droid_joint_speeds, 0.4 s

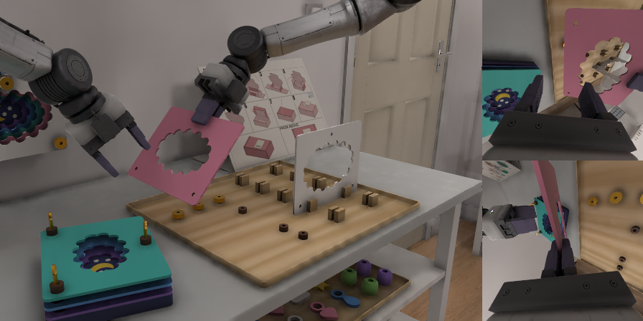R joints -43 15 -31 116 29 -45 24, 76 -18 204, 14 67 -73, -12 -72 -68, 4. L joints 24 48 -100 109 45 -32 45, 126 135 161, -22 -51 -83, -34 -76 56, 62. Torso joints 689. Base. Camera -508 675 400, 55 -78 -29, -81 -58 0

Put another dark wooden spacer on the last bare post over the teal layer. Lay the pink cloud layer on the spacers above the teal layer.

[-0.06, 0.01, 0.04, -0.10, 0.33, 0.45, -0.01, 1.00, 0.09, -0.21, -0.13, -0.24, 0.36, 0.28, -0.19, 0.34, 0.001, 0.000, 0.000, 0.000]
